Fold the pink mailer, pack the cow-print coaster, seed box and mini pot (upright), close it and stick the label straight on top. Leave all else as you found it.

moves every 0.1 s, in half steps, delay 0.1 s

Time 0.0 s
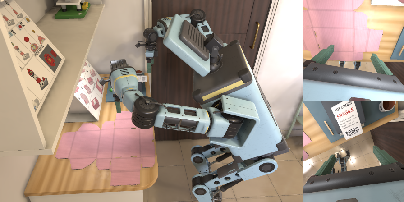C536 R499688600500600500514500599110e570619628 L463689503500600500515500599110e495646433

hold
B500499505
B500497518
B501494534
B501491549
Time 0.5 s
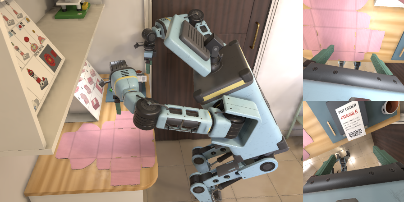C536 R497688598500600500511500599110e567619628 L463688500500600500512500599110e496646431

B501489559
B501488565
B501488565
B501489560
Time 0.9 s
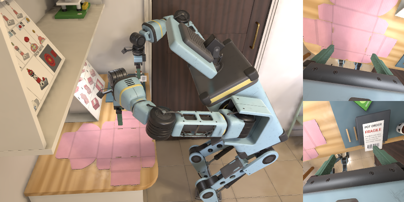C536 R481688582500600500494500600110e545619624 L464689480500600500495500600110e509646418

B501490550
B501493537
B500496521
hold
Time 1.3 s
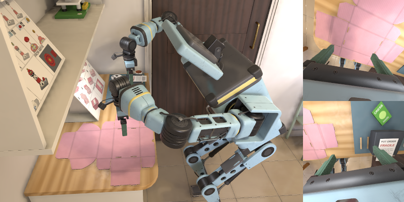C536 R469688566500600501479500598110e525619617 L469689462500600500480500598110e522646408

hold
hold
hold
hold
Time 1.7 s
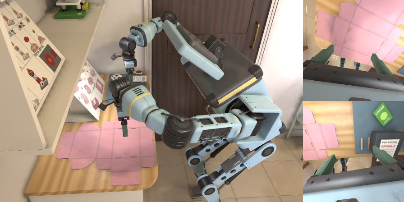C536 R468688565500600500477500597110e524619616 L469689461500600500478500598110e523646407

hold
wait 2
R499498504500502500500
R500496510500504502500
R501496514500506502500
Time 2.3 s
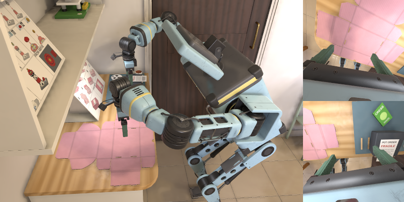C536 R468688565500600500478500598110e524619617 L469689461500600500478500598110e523646407

R503494519500506502500
R502492523498508502500e518500513
R503492529498510502500e521500516
R504490531497512504500e525504521
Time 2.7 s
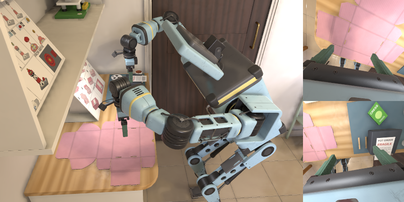C536 R469686569499600500483500599110e527619620 L469689461500600500478500598110e523646407

R506490534497514504500e526506523
R508492536495514503500e528510525
R509494538495514503500e531514528
R511496539494516501500e531518528
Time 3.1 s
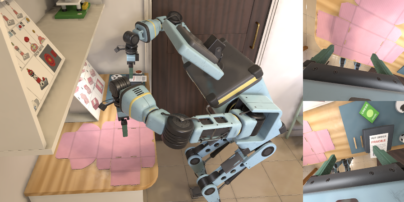C536 R470684577496600497493503600110e533621625 L469688461500600500478500598110e524646408

R512496537492518501500e531520528
R512498535491518502500e533524528
R515502531491516502500e533528528
R515506527490516500500e531534528
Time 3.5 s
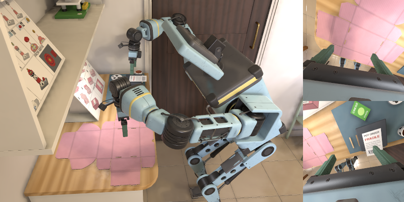C536 R473684586493599491508509599110e541626632 L469689461500600500478500598110e523646407

R514508523488516500500e528540527
R515512517488514500500e526544527
R515514509486512499500e522548524
R512516502486510499500
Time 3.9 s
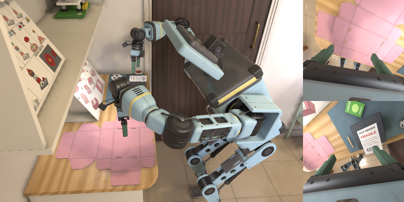C536 R476685590491598484518518597110e547634638 L469688461500600500478500598110e524646407

R511518494486510499500
R509518483484508497500e504554513
R507518475484504497500e496558509
R506518469484502497500e489556504
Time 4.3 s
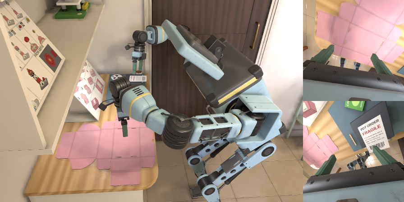C536 R478689588491595471526530592110e550646642 L469689461500600500478500598110e523646407

R503514460484500497500e483558503
R501510451486496497500
R500508445488494500500e467552492
R499506439488494500500e466540488
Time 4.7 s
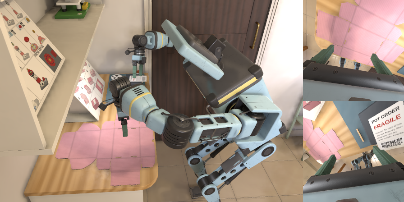C536 R479692579493592461525540588110e546660642 L469688461500600500478500598110e524646408

R500498435490492500500e459532482
R500494431492488501500e451532477
R502492431496486501500e450526475
R505488430498486502500e448518472
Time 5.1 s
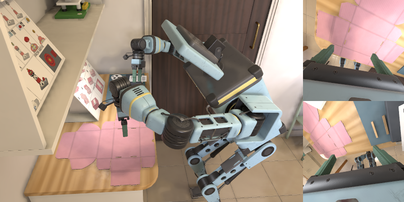C536 R479692564496589454519546587110e537668638 L469688461500600500478500598110e523646408

R505484430497486504500e447510468
R507482430499486504500e447502466
R510482433503486505500e449494466
R512480437505486507500e450488464
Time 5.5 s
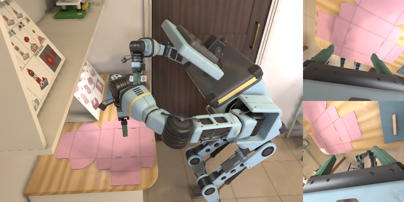C536 R480688548499588453508546588110e525671631 L469688461500600500478500598110e524646408

R513478441507486507500e452484463
R514478446507486507500e456478463
R513480450508486510500e460472464
R515482454510488510500e462468463
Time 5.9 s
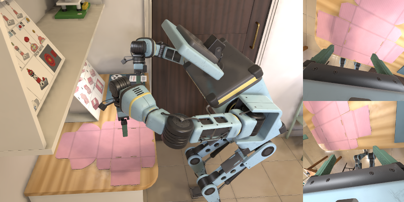C536 R483684537499590457497543590110e514667623 L469688461500600500478500598110e524646408

R513480460510490510500e468466466
R515482464510490510500e472464466
R514486468510490510500e475468469
R511486474511492508500e479470472
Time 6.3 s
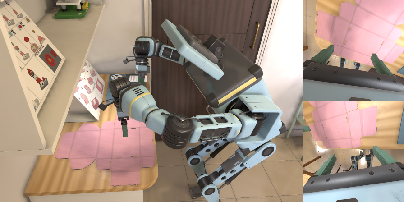C536 R486680527494594466485533593110e507660615 L469689461500600500478500598110e523646408

R510488477511494508500e483464472
R510488479508494510500e488464477
R509490483508496510500e491470480
R508492487509496508500e491476482
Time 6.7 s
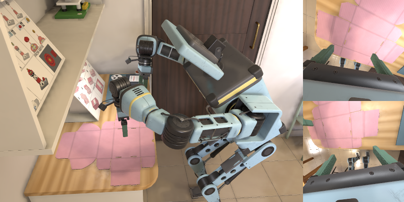C536 R489677522489596473478525594110e503652609 L469688461500600500478500598110e523646408

R506494489507496505500e493478482
R504494491505498505500e496478487
R503494492505498505500
R503496494
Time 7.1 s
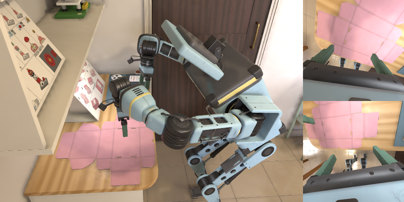C536 R490676519485596477475519595110e501647605 L469688461500600500478500598110e523646408

R502498498502500502500
hold
hold
R497506493500500500460 L506504501500500500460
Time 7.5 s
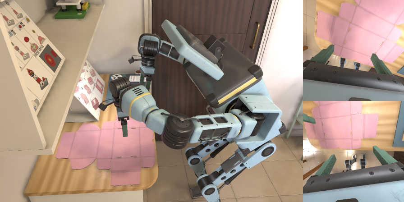C536 R490675519484596479475517595110e501645604 L469689461500600500478500598110e523646408

R477528467498502498460 L537520507501504506460
R454554439497506495460 L570536515502508511460
R443568421495508495460 L591548517502508513460
R439574414495508495460e467528427 L598552520501508514460
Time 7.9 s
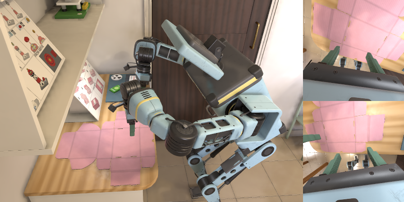C536 R485682512485596478477518596078e497649598 L477693463495600500481499598078e526648401

R435578411495510495460 L606552523503510517460
R435578411494510497460 L606552523503510515460
R435578411494508497465 L606554521503510515465e514518478
R433576410494508497500 L606554521501512514500
